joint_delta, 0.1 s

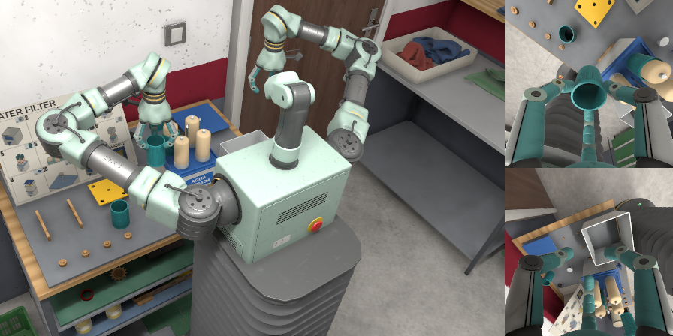R joints 112 53 -90 106 -119 130 58, 450 -285 1158, 0 0 -100, -64 77 0, 54, tips 0 -35 147, 30 17 146, -30 17 146. L joints 101 35 -78 116 -120 129 17, 412 135 1128, 0 0 -100, 93 -36 0, 48, tips 0 32 146, 28 -16 146, -28 -16 146. Torso joints 408. Base. Camera -574 601 2065, 56 -47 -68, -56 -82 11

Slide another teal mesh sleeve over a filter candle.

R500500500500500500500501t500500500i500500500m500500500 L550414496411522516463486t500492497i489507496m511507496 B500500500
